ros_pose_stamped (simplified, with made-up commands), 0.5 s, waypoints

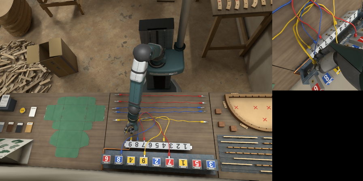R 585 -214 178, 42 -74 -53, 36 67 -65, 0, tips 11 37 123, 26 55 125, 6 45 63. Base. Camera 755 30 1388, -37 -14 -92, -5 99 -14
pose: {position: {x: 0.5849, y: -0.2138, z: 0.1785}, orientation: {x: 0.083, y: 0.872, z: -0.396, w: 0.276}}
gripper: {position: 0.0000}
thumb: {thumb_x: 0.0110, thumb_y: 0.0368, thumb_z: 0.1229}
index: {index_x: 0.0257, index_y: 0.0547, index_z: 0.1250}
middle: {middle_x: 0.0064, middle_y: 0.0448, middle_z: 0.0629}
base: {forward: 0.0000, left: 0.0000, turn_left: 0.000}

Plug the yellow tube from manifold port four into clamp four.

pose: {position: {x: 0.6355, y: -0.1684, z: 0.1647}, orientation: {x: -0.097, y: 0.864, z: -0.402, w: 0.286}}
thumb: {thumb_x: 0.0194, thumb_y: 0.0443, thumb_z: 0.1213}
index: {index_x: 0.0181, index_y: 0.0463, index_z: 0.1215}
middle: {middle_x: 0.0064, middle_y: 0.0448, middle_z: 0.0628}
